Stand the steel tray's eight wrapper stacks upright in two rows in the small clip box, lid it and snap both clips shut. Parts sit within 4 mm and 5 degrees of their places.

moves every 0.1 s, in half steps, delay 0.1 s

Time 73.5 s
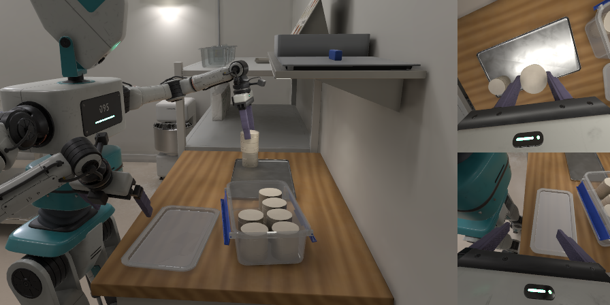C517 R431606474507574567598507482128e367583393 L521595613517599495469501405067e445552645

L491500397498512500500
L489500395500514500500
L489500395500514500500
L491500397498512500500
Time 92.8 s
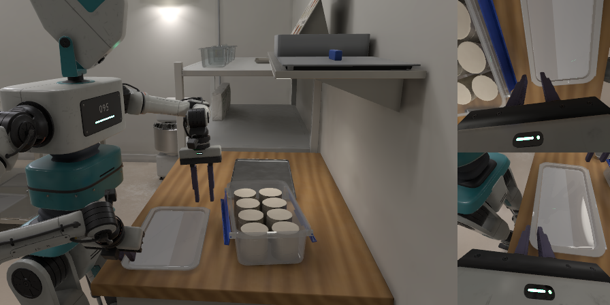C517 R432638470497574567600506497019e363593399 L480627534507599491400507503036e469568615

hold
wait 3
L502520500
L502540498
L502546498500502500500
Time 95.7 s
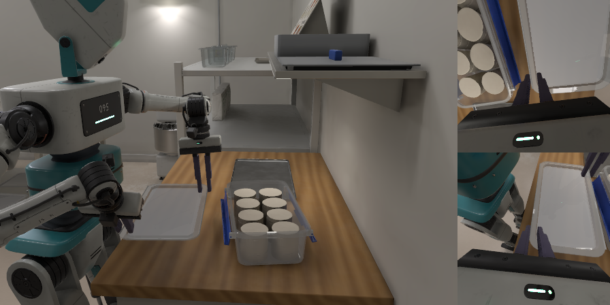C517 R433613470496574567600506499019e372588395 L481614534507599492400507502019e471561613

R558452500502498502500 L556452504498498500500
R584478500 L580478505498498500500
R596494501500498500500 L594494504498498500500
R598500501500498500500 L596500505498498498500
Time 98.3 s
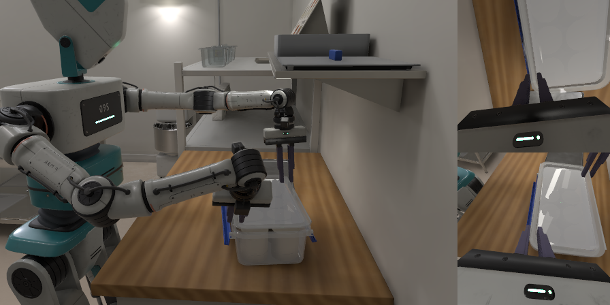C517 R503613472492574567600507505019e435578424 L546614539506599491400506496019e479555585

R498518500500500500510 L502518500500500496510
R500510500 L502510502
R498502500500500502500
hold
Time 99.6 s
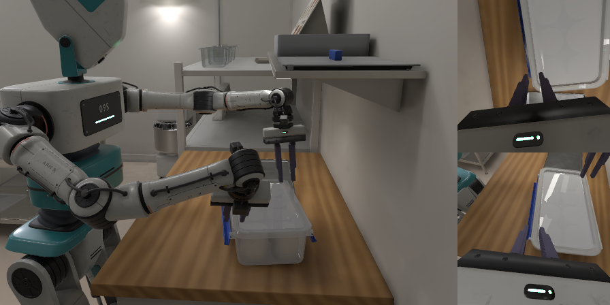C517 R500609468493572569600505505029e430580419 L547611540509598481401507493029e478556594

R462510447510500497500 L525498540464492500500
R475530462510500497500 L527500542462492497500
R487544479510500497500 L525502542462492497500
R497544492506500498500 L521510538464492500500
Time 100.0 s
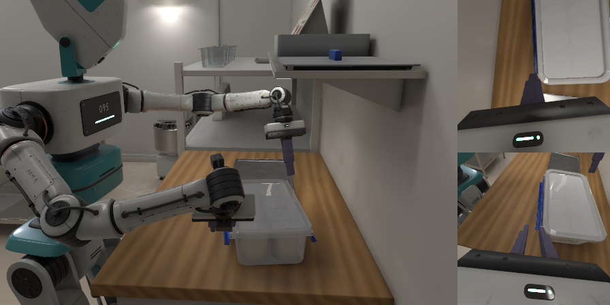C517 R493614458496566575600501504029e422585413 L552610549512589455401506485000e474562607

R500536496504500498500 L518518527464490500500
R502522498 L511532515464490498500
R500508500 L506540506466492498500
L502534500472494498500
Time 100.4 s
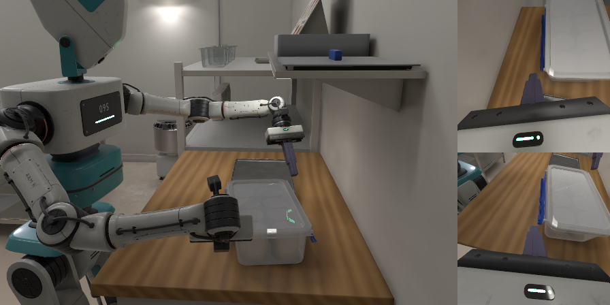C517 R493620457496564577600500504000e422587414 L555616554517573434403502477000e469571613

L502524500480496499500
L502512500490498499500
hold
L500500498
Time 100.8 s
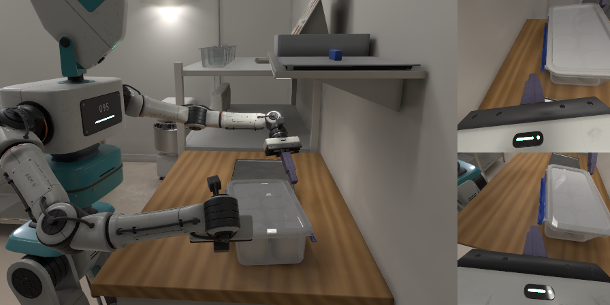C517 R493620457496564576600500504000e421587414 L556620554520564426403500474000e468575613

hold
hold
hold
R504522500 L494522500500502500500
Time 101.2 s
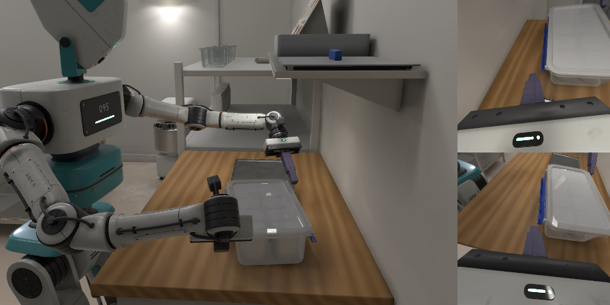C517 R493620457496564576600500504000e421587414 L556620554520564426403500474000e468575613

R510544505 L490546495500506500500
R513558515 L489560485500508500500
R516560525 L486560471500508500500
R514550535 L487548463500508500500
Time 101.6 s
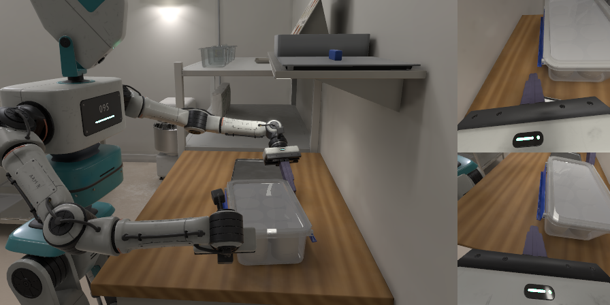C517 R496631460496564577600500505000e424590418 L553631550516564425402500479000e468579609

R511534543e507510517 L489534459500506500500
R509516541 L493516459502504500500
R506502534 L494502466
R497494520 L505490480500498500500
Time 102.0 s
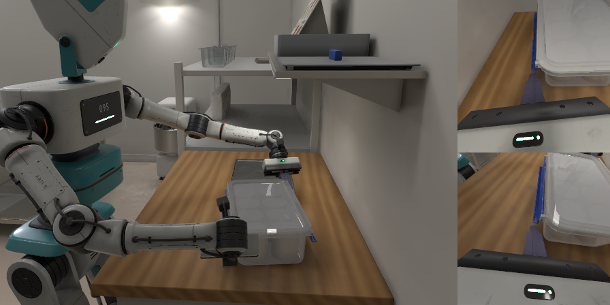C517 R497636469496564576600500505000e425592422 L552636542513565425402500483000e469581604

R487486507 L514486495500492500500
R480482501 L522480500500488500500
R476480498 L524476502498486500500
R480474501 L520468501498488500500
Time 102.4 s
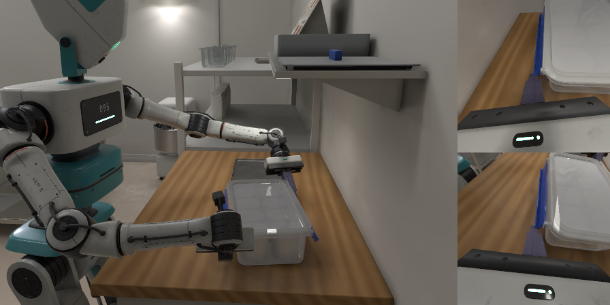C517 R493633470496565576600501504000e421593419 L556633542519565426403500475000e470580605

R484468501 L512464499498492500500
R492462501 L502462498
R502460502 L494462496498502500500
R512460503 L484466495500508500500
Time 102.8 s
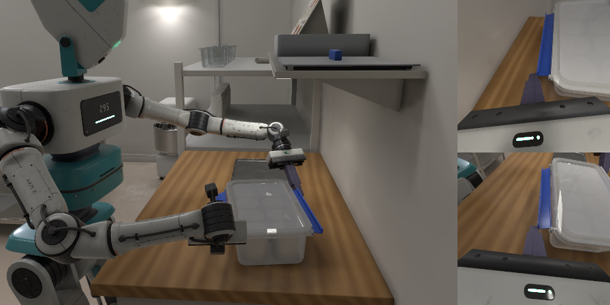C517 R491627469496565576600500504000e419593416 L559626542523564427404500470000e470577607

R514470503 L476476494500510500500
R514476503 L482482495
R510482505 L492488493500502502500
R497482508 L507486488500490502500
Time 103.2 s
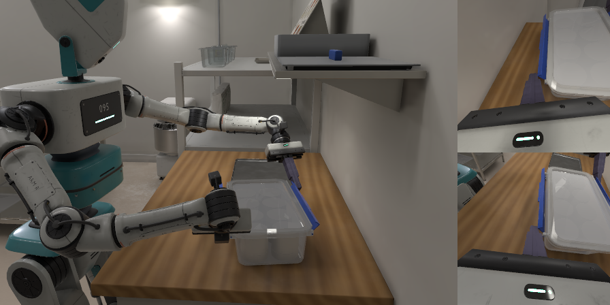C517 R493621470496564576600500505000e422590417 L556621541520564426403500474000e470576608

R487482517 L517482479500480500500
R485482545498500500500 L521484455502482500500
R489486573494500500500 L519488427504488502500
R496496590484500499500 L512496407510494503500
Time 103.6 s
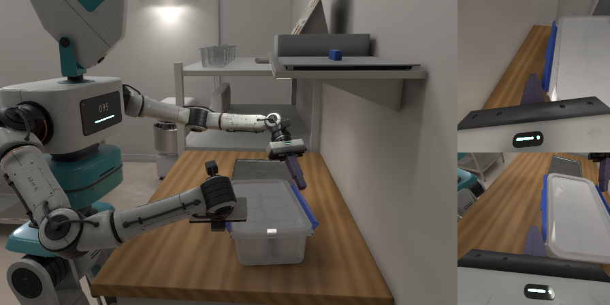C517 R491618480497566575600500504000e421592418 L561617531528565430407500462000e471575605

R497504596472500500500 L505502400516498505500
R497506600468500500500 L501502396520498507500
R495508596468500498500 L501502402520498507500
R499506576472500498500 L497502420516500505500
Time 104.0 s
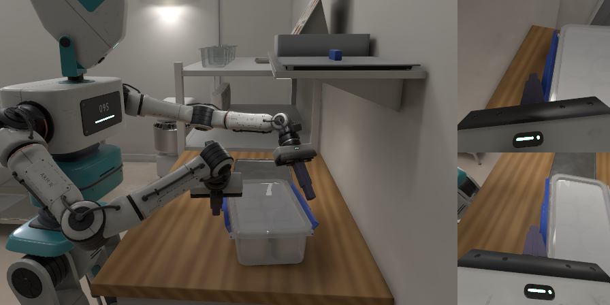C517 R489619501497582558600500504000e430590427 L562618509525575439408499461000e477567583

R504502554480500499500 L496502444512500503500
R512500529490500499500 L490500469
R519500509 L481500489
R524498502 L478500500
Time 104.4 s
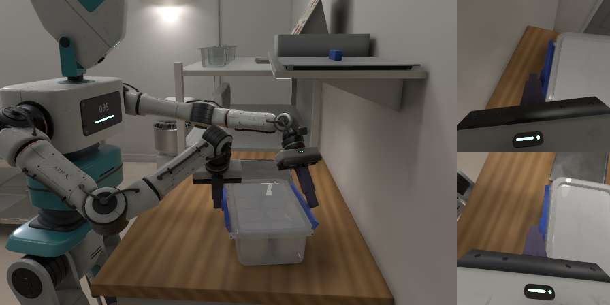C517 R491619509498587550600500505000e436587434 L560617501525579443408501461000e478565576

R524500502 L472504500
R522500500 L472508500
R526500500 L474514500
R528500500500502498500 L480514499
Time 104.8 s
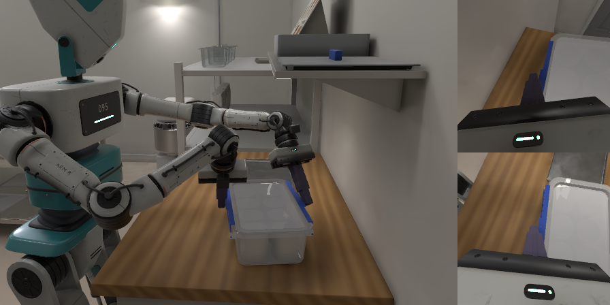C517 R494619509496587550600501506000e438585436 L556616501526578443408502460000e478567583

hold
L484512499
hold
hold
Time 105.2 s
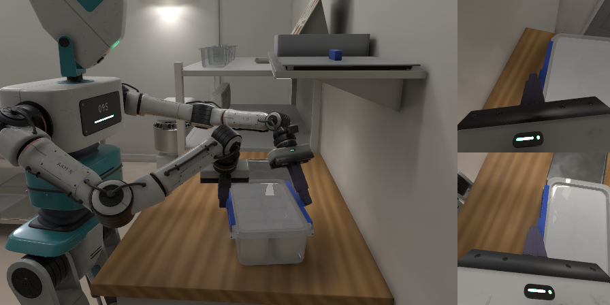C517 R494619509495587550600502506000e438585437 L556616501527578443408502460000e477567584

hold
R502500500 L502514500
R488498497e488506477 L516510503
R483480487502504498500 L523496512
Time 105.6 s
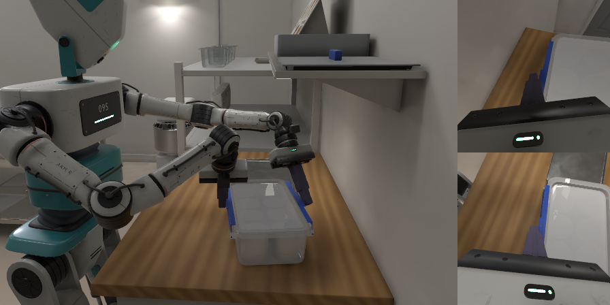C517 R493619509497587550600500505000e437586435 L557617501524579443408500461000e478566580

R482460475502508500500 L523466522
R491440459502512498500 L509442539498498500500
R504434444502516500540 L498436558498498500540
R523444431502516500540 L481450573498498500540
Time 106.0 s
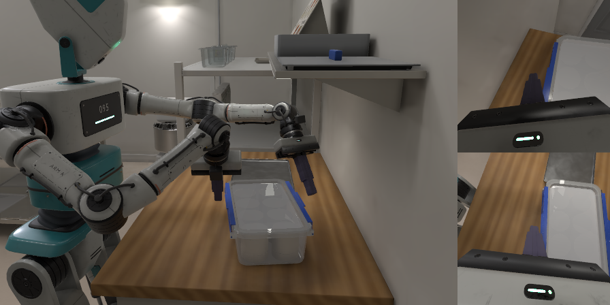C517 R492607500503586551600500495000e435583427 L560607509525578443408500460000e478562586

R537458422502516500540 L464470580498498500540
R546468419502516500540 L456484583498498500540
R548472417500516500540 L454490583498500500540
R546474419500516500540 L454492581498500500540
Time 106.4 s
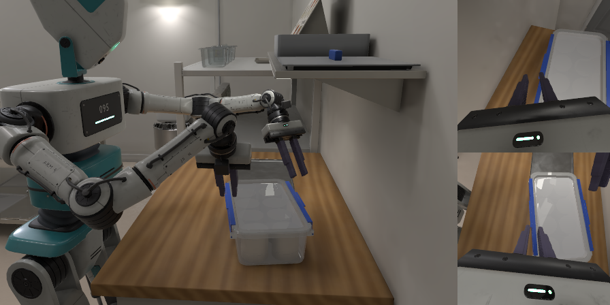C517 R502599482509585552599500483040e434576422 L551601527527577442409501459048e473564609

R543474425502516500540 L457492577498500502540
R534480440500512500540 L466494560498500502540
R523488459500508500540 L477498539500500502540
R513496481500504498528 L489500519
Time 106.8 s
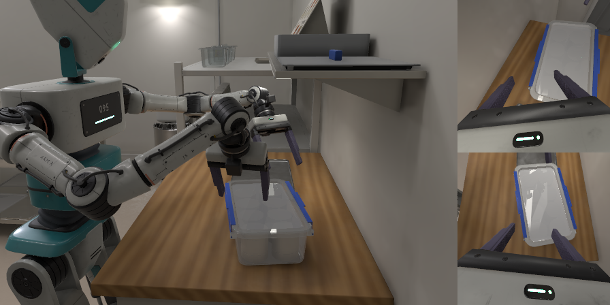C517 R509595469513585552597501474120e435571420 L543600540527577442409500458128e465564623

hold
R500500500 L498500500
hold
hold
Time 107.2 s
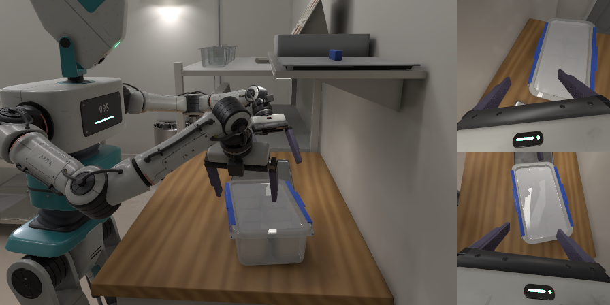C517 R510594469514585552597500474128e435571420 L542600541527577442409500458128e465564624

hold
hold
hold
hold
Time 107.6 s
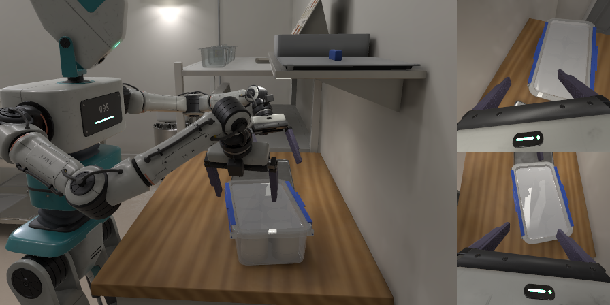C517 R510594469514585551597500474128e435571420 L542600541527577442409500458128e465564624

hold
hold
hold
hold
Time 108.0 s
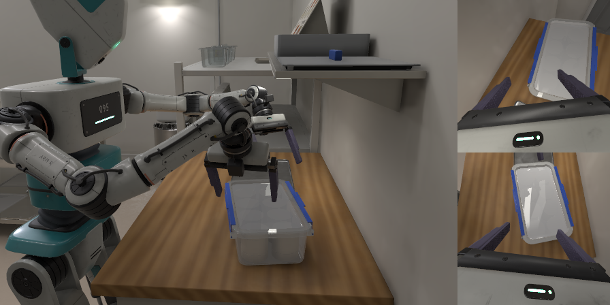C517 R510594469514585551597500474128e435571420 L542600541527577442409500458128e465564624

done
